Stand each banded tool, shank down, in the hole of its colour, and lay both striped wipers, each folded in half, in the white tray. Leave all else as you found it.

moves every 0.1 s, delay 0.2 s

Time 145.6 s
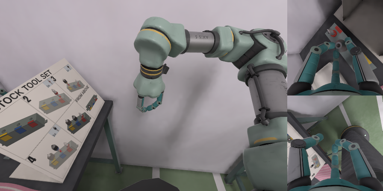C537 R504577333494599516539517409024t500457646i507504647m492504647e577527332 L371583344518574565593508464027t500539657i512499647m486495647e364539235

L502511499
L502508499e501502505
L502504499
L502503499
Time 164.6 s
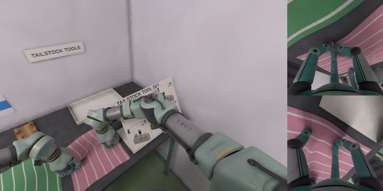C537 R458662352515598512562500422043t500430649i508505647m493505646e513576331 L417662320515598513438499578005t500507644i507492646m491490648e375573258

Rt500533495
Rt500532492
Rt500530488
Rt500523491
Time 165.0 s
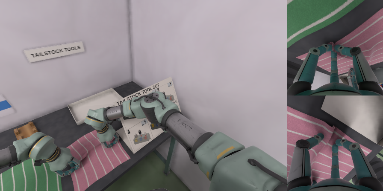C537 R458662353514598513562502422022t500463650i508505647m492505647e514576331 L417662320515598513438499578005t500507644i507492646m491490648e375573258

Rt500515496
Rt500512499
Rt500513497
Rt500512496
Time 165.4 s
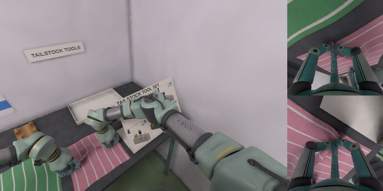C537 R458662353515598512562501422001t500492640i508505647m492503646e513576331 L417662320515598513438499578005t500507644i507492646m491490648e375573258

hold
hold
R504497497
R504492497
R505487496499500500500
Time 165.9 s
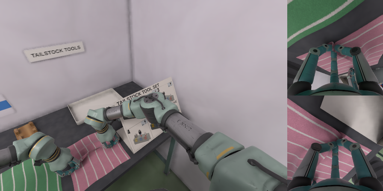C537 R458662353515598512562501422000t500498642i509507647m492505646e513576331 L417662320515598513438499578005t500507644i507492646m491490648e375573258

R506484494499500501500t500506496
R508486491498500503500
R510489488497500504500
R509493491
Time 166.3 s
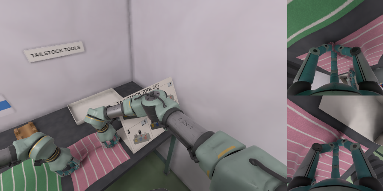C537 R459659352515598511562500422001t500501641i509508648m491508648e515574332 L417662320515598513438499578005t500507644i507492646m491490648e375573258

hold
hold
hold
hold
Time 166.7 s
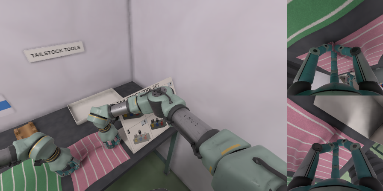C537 R461657349511599509562500422001t500501641i509508648m490508648e520572335 L417662320515598513438499578005t500507644i507492646m491490648e375573258

Rt500485504
R502499499t500486503
Rt500485503
Rt500483503
Rt500482503
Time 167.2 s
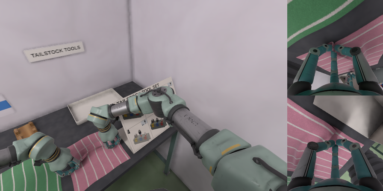C537 R461657349511599509562500422005t500489644i509506647m491505647e520572335 L417662320515598513438499578005t500507644i507492646m491490648e375573258

Rt500482502
Rt500482501
Rt500483500
hold
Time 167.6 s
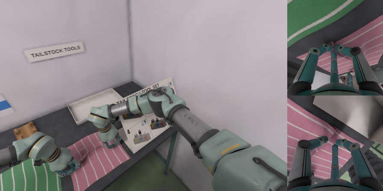C537 R461657349511599509562500422019t500468647i509505647m491505647e520572335 L417662320515598513438499578005t500507644i507492646m491490648e375573258

hold
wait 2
R501503500
R501507500
R501511500
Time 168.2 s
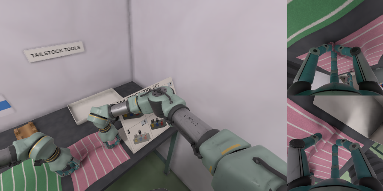C537 R461657349511599509562500422029t500453647i509505647m491505647e520572335 L417662320515598513438499578005t500507644i507492646m491490648e375573258

R501511500
R501511500
R501510500
R501507499
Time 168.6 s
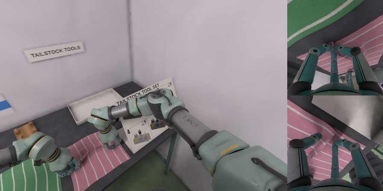C537 R461660349512599509562500422029t500453647i509505647m491505647e519574334 L417662320515598513438499578005t500507644i507492646m491490648e375573258

hold
hold
hold
Rt500511500
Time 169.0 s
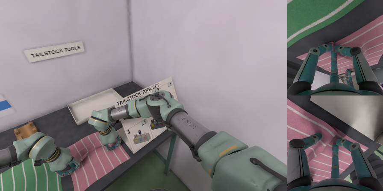C537 R461662349511599509562500422027t500453647i509505647m493505646e518576334 L417662320515598513438499578005t500507644i507492646m491490648e375573258

Rt500512503
Rt500516501
Rt500515501
Rt500516500
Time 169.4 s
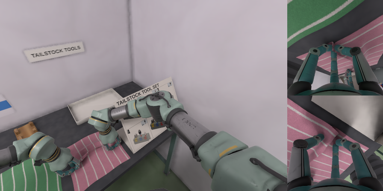C537 R460662350511599509562501422023t500460649i509505647m493505646e518576334 L417662320515598513438499578005t500506644i507492646m491490648e375573258

Rt500517499
Rt500518498
Rt500515497
hold
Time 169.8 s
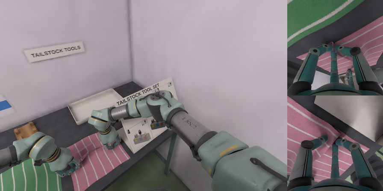C537 R460662350510599511562502422016t500471650i509505647m492505647e519576334 L417662320515598513438500578005t500506644i507492646m491490648e375573258

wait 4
R504502496
hold
R504501497t500507499
Rt500510498
Rt500511497
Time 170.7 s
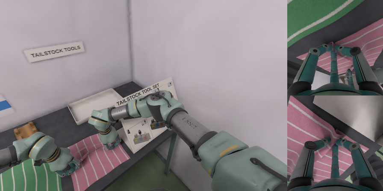C537 R460662350510599510562501422011t500479649i509505647m492505647e519576334 L417662320515598513438500578005t500506644i507492646m491490648e375573258

Rt500512497
Rt500511497
hold
hold
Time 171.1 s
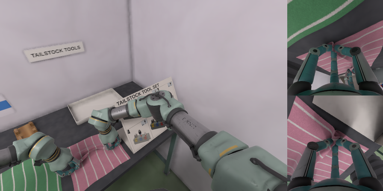C537 R460662350511599510562501422007t500486648i508506647m491505647e519576334 L417662320515598513438500578005t500506644i507492646m491490648e375573258

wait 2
R503499498 L503499498
R503496498 L502496498
R501490498 L502491497
R499483498 L500483496
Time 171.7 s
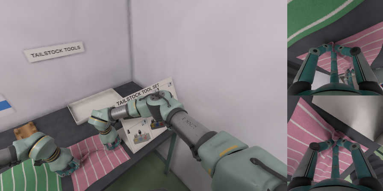C537 R461662349511599509562500422006t500489648i508507647m491507647e519576334 L417662320515598512438500578005t500506644i507491646m491490648e375573258

R496472497 L497472496
R494463497501500499500 L496462494
R492456497 L494455494
R491452496501500498500 L494451493
